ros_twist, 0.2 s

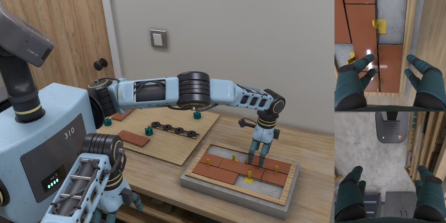R 284 -20 211, 0 0 -100, 0 100 0, 112, tips 19 -66 131, 19 66 131, -19 66 131, -19 -66 131. L 484 526 77, -9 -3 -100, -1 100 -3, 67, tips 19 42 131, 19 -41 131, -19 -42 131, -19 41 131. Base. Camera 676 -406 832, -44 73 -52, 88 47 -7

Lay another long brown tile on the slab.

right_twist: {linear: {x: 0.000, y: 0.000, z: 0.000}, angular: {x: 0.00, y: 0.00, z: 0.00}}
right_gripper: {position: 0.112}
right_thumb: {thumb_x: 0.000, thumb_y: 0.000, thumb_z: 0.000}
right_index: {index_x: 0.000, index_y: 0.000, index_z: 0.000}
right_middle: {middle_x: 0.000, middle_y: 0.000, middle_z: 0.000}
right_ring: {ring_x: 0.000, ring_y: 0.000, ring_z: 0.000}
left_twist: {linear: {x: -0.038, y: -0.003, z: 0.105}, angular: {x: -0.01, y: 0.00, z: 0.13}}
left_gripper: {position: 0.070}
left_thumb: {thumb_x: 0.000, thumb_y: 0.000, thumb_z: 0.000}
left_index: {index_x: 0.000, index_y: 0.000, index_z: 0.000}
left_middle: {middle_x: 0.000, middle_y: 0.000, middle_z: 0.000}
left_ring: {ring_x: 0.000, ring_y: 0.000, ring_z: 0.000}
cmd_vel: {linear: {x: 0.000, y: 0.000}, angular: {z: 0.00}}
